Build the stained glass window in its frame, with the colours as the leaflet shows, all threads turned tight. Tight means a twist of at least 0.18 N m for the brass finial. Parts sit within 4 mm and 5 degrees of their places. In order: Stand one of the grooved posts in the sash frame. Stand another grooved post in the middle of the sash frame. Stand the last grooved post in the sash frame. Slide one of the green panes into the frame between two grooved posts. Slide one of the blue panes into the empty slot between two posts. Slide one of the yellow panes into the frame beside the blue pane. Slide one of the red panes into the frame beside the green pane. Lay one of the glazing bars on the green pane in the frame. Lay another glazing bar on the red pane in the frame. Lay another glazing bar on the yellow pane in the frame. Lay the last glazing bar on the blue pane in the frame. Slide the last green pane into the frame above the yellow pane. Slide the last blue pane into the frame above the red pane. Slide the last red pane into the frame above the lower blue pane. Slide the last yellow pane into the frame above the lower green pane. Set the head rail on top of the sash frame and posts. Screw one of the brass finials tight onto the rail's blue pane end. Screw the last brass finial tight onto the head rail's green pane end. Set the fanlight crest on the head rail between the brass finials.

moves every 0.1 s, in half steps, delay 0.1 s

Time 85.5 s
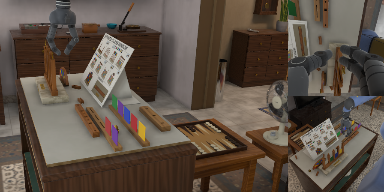C519 R416581623495600499408495461016t500480677i515518678m485518678e406465522

R557538421e486538438
R557538421e484538439
R557540421e483538442
R557540421e483538446
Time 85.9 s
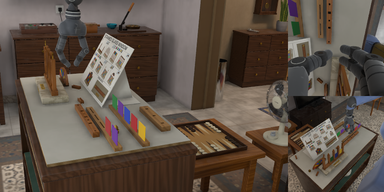C519 R429589606495600499408495461016t500480677i515518678m485518678e402473509

R558538423e485538450
R560538422e485536454
R559540420e484532459
R557538421e484530461
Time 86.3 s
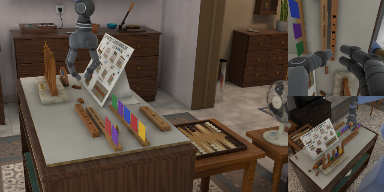C519 R443598589495600499408495461016t500480677i515518678m485518678e399481498

R558538423e485530465
R558538423498500496500e488530470
R560538422e490528474
R559538420e491526478
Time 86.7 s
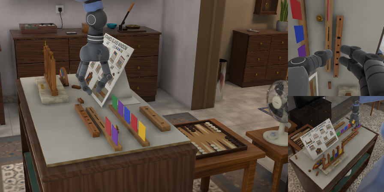C519 R456606571495600499408495461016t500480677i515518678m485518678e396488491

R557538424e493522481
R551536431e499522489
R542532444e501532488
R526532465e503540488
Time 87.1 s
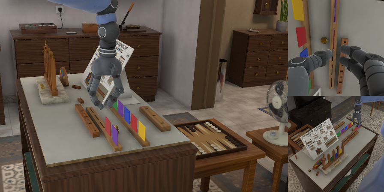C519 R469613555496600499408495461016t500480677i515518678m485518678e395493487

R511528486
R501518497
hold
hold
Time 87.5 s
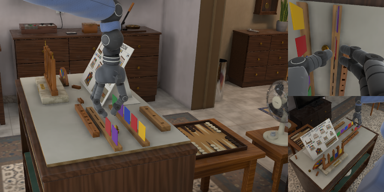C519 R471619552496600498408496461016t500480677i515518678m485518678e396499486

hold
R498510501502500499500
R498520501
R498528501
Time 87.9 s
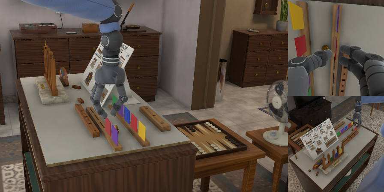C519 R471620552496600499408496461016t500480677i515518678m485518678e395499485

R498532501
R497528499
R497520499499500498500e504518500
Re501516497
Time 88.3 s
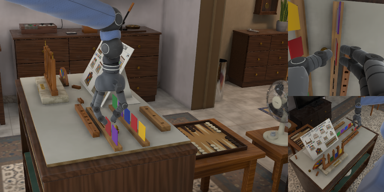C519 R471626552496600499408496461016t500480677i515518678m485518678e397502486

R496504502
hold
Rt500505500i500496500m500495500
Ri500495500m500494500
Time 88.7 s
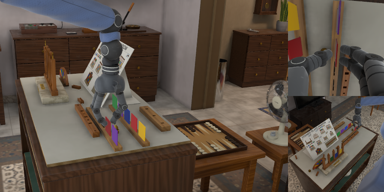C519 R471627552497600498408497461015t500480677i515518678m485518678e397504485

Rt500505500m500494500
Rt500505500i500495500m500494500
Rt500505500i500495500m500494500
Rt500505500i500495500m500495500
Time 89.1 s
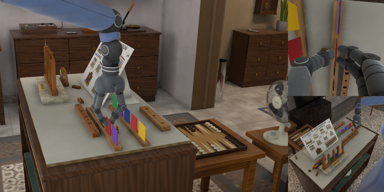C519 R471627552497600498408497461002t500487677i515513678m485511679e397504485

Rt500500499i500495500m500499499
Rt500504498i500498499m500496498
Rt500507497i500497498m500494497
Rt500510496i500496497m500493497
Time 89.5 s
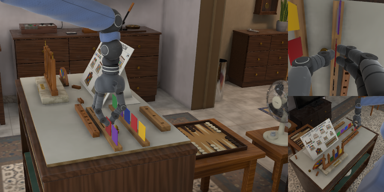C519 R471627552497600498408497461000t500488677i515510678m485510679e397504485

hold
Ri500495498m500493497
hold
hold
R498484501
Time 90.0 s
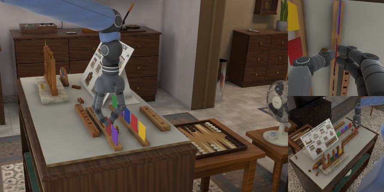C519 R471627552497600498408497461000t500489677i515510678m485510678e397504485

R496466502
R494444505
R488428512
R479418530e496468506
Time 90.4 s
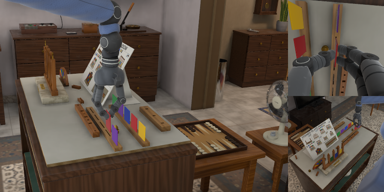C519 R471618552497600499408497461000t500489676i515511678m485509678e395502484

R468420549e499462512
R457434567e507468519
R449452578e511472523
R447464583e516472528
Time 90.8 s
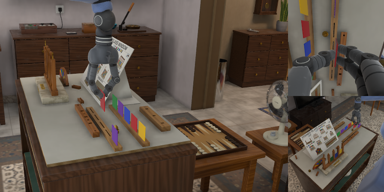C519 R463602564498600498408497461000t500489676i515511678m485509678e394495485

R443470585e517474532
R442474586e518474533
R442474588
R442472588501502502500e517456545
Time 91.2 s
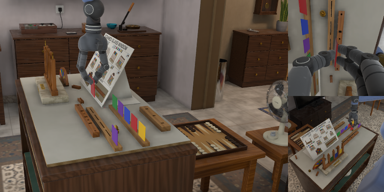C519 R452596582498600498408497461000t500489676i515511678m485509678e397489492

R442472588e514444553
R443472590e516452552
R442474588e519468549
R444474587e520472550
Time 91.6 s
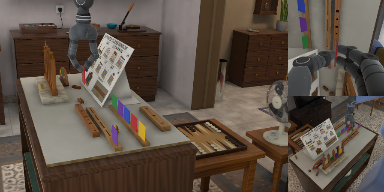C519 R439590601498600498407497462000t500489676i515511678m485509678e401478504

R444474587e518468556
R442472588
R442472588
R442472588
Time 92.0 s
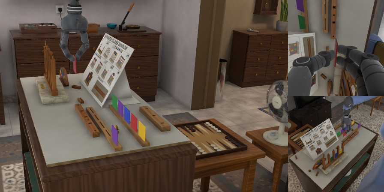C519 R427584620497600498407497462000t500489676i515511678m485509678e406471517

R442474588501502502500e514470566
R442474588e512468570
R443472590e512470570
R442472588e510474571
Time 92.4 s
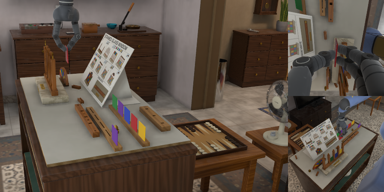C519 R415578639497600498407496463000t500489676i515511678m485509678e410464533

R442474588e506474573
R442474588e504476573
R444472587e503476574
R443474585e501476575
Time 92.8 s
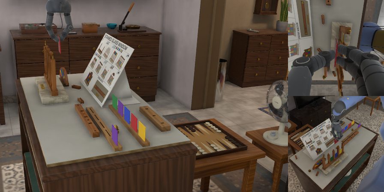C519 R403572658497600498407496463000t500489676i515511678m485509678e411457551

R443474585e497478577
R442474588e493478579
R442472588501502502500e491480578
R442474588e489482579
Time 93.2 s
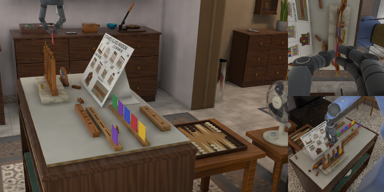C519 R391566676497600498407496463000t500489676i515511678m485509678e410451570

R444480582e488486577
R453504569e496500566
R467530551e505514553
R482540527
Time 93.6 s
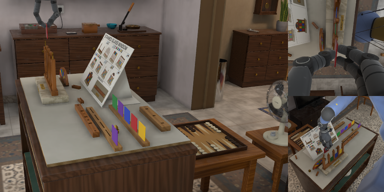C519 R380564693496600497407496464000t500489676i515511678m485509678e408448589

R491532509
R496518500
Ri500494498
R496502502
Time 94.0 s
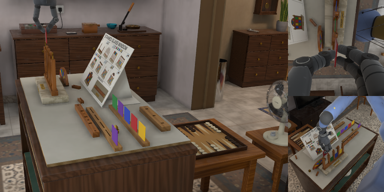C519 R379570695496600498407495464000t500489676i515511678m485509678e410452594

hold
hold
hold
hold
hold
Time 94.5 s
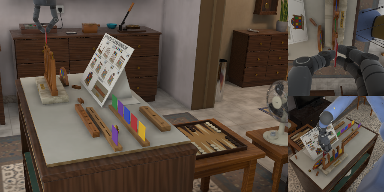C519 R379570695496600498407495464000t500489676i515511678m485509678e410452594

hold
R496506502500496500500
R496512502498494501500
R496512502498496501500
R497508504
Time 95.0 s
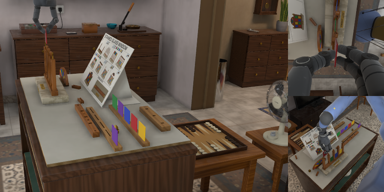C519 R379571695496600498408495462000t500489676i515511678m485509678e410453595

R496508502
R496512500
R497518499
R499520498
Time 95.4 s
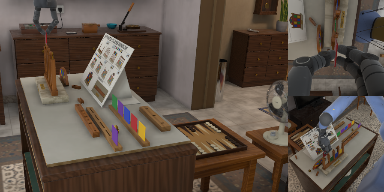C519 R379573695495600497408495461000t500489676i515511678m485509678e411454595

R497518499
R498516501
R498518501500498500500
R496520502t500507497i500493497m500494498
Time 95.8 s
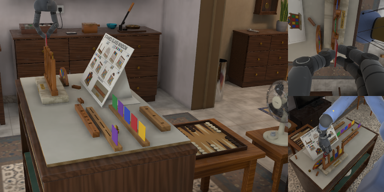C519 R379577694495600497408495461000t500489676i515511678m485509678e412456596

R496526502
R497532504e506512508
R497538504
R497540504
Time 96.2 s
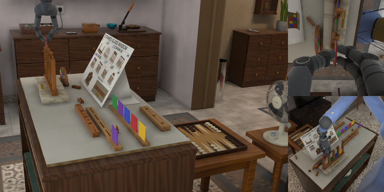C519 R379582695495600497408494460000t500489676i515510678m485510678e414459598

R496546502
R498550501
R497552499
R496554500e512528512
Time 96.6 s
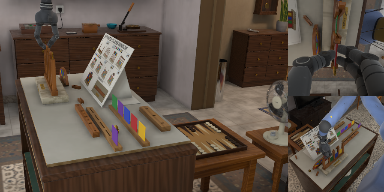C519 R379592695495600497408494460000t500489676i515510678m485510679e417465601

R496552502e511526513
R496552502e511528510
R498552501
R498548501
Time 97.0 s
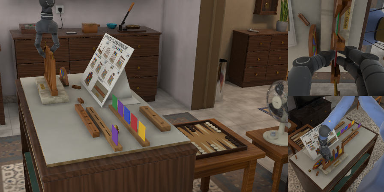C519 R379604695495600497408494460000t500489676i515510678m485510679e419472604

R498540501
R498530501
R498522501
R498516501
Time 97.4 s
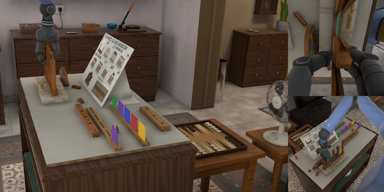C519 R379612695495600497408494460000t500489676i515510678m485510679e421478607

R498510501
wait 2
Rt500504499i500497499m500497499
Rt500499500i500500501m500499500
Rt500498500i500501500m500501500
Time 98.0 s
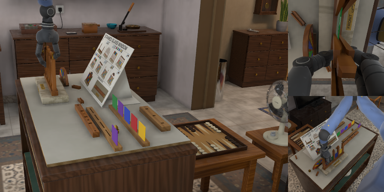C519 R379614695495600497408494460000t500489677i515510678m485510679e422480607

Rt500497500i500503500m500503500
Rt500496500i500504500m500504500
Rt500495500i500506500m500507500
R496500500t500496500i500506500
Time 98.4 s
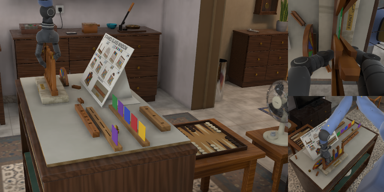C519 R379614695495600497408494460006t500485677i515514678m485513679e422480607

Ri500504500m500503500
Ri500501500m500501499
Ri500499500
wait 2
R498486501
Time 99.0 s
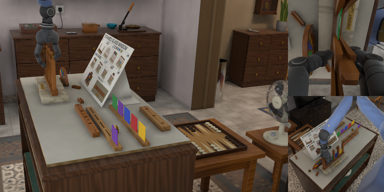C519 R379614695495600497408494460013t500482677i515518678m485518678e422480607

R498468501
R496446502e486460485
R496428500e481446478
R498410501e477438471
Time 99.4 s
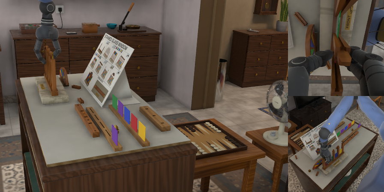C519 R379607695495600498408495460013t500482677i515517678m485518678e420475605

R500402500t500495500i500504500m500504500e475438467
R512404501498498501500t500493500i500507500m500506500e475440466
R532416502498494501500e477450467
R563456503500488500500e488472470
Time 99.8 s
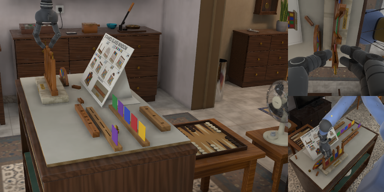C519 R380587694495600498409495460020t500478677i515521678m485521678e415462598

R588494502500482500500
R600516501499480498500
R600522501499480498500
R598522500501480497500e505508496
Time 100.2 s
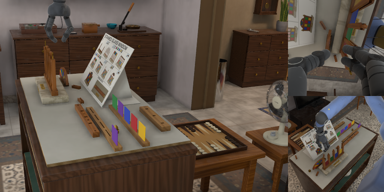C519 R398582695495600497414495449026t500475677i515524678m485524678e414459594

R598522500501478497500e504506498
R596528500501476497500e506512504
R590542499503476496500e511520508
R568564494502472495500
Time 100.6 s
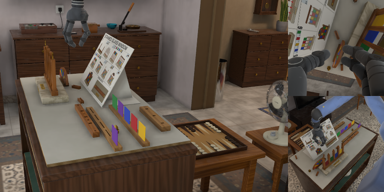C519 R420587695496600497424495435027t500475677i515524678m485524678e416462594

R537586489502470495500
R497596488503472496500
R465596488503474496500
R451594486501478497500e516540510
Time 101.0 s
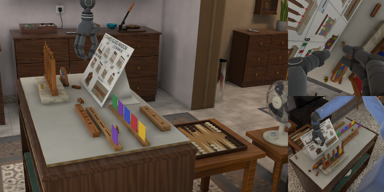C519 R430604693497600497439496421027t500475677i515524678m485524678e420470595

R447592488501480497500
R452582492502482499500
R461570492502486499500
R478552495502492499500
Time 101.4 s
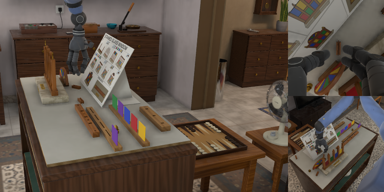C519 R420623690499600498452498412027t500475677i515524678m485524678e423479598

R490536498
R494518501
hold
hold
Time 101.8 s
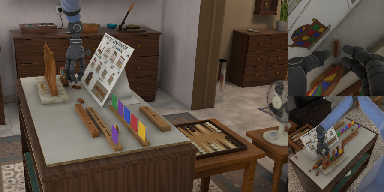C519 R417631689499600498455498410027t500475677i515524678m485524678e425485599

hold
R498510501
R498522501e502508508
R498530501
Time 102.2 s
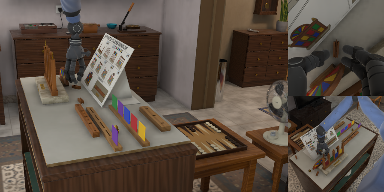C519 R417633689499600499455498410027t500475677i515524678m485524678e425485599

R499532503
R498530501
R498522501
R498510501
